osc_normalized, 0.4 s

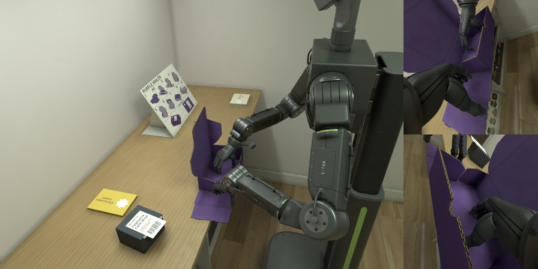R 418 6 815, 1 0 -100, 68 73 1, 60, tips 13 4 105, 17 76 105, 3 76 105, -11 76 102, -23 78 91. L 365 197 837, 1 -1 -100, -69 73 -1, 70, tips 13 2 105, 18 -80 106, 3 -81 105, -10 -81 102, -23 -81 89. Base. Camera 145 979 1629, 31 -79 -53, -94 -32 -7

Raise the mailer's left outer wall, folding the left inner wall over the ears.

[0.001, 0.003, 0.000, 0.000, 0.000, 0.000, -0.51, 0.000, 0.000, 0.000, 0.000, 0.000, 0.000, 0.000, 0.000, 0.000, 0.000, 0.000, 0.000, 0.000, 0.000, 0.000, 0.005, 0.003, 0.002, -0.009, -0.004, -0.008, -0.75, 0.000, 0.000, 0.000, -0.007, -0.001, 0.000, 0.000, 0.000, 0.000, 0.000, 0.000, 0.000, 0.000, 0.000, 0.000, 0.000, 0.000, 0.000]
